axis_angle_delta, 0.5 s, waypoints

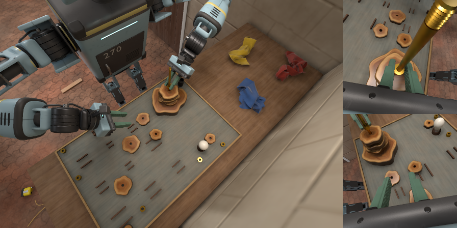R 423 -195 204, 18 68 -71, 97 -24 1, 36. L 391 58 170, 7 -71 -70, -99 -10 0, 20. Base. Camera 706 -228 794, -29 29 -91, 64 76 4

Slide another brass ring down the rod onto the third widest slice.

right position: 0.0 0.0 0.0
left position: 0.0 0.0 -2.5; rotation: 0.78 -0.56 0.26 0.1; gripper: 0.0
base: 0.0 0.0 0.0
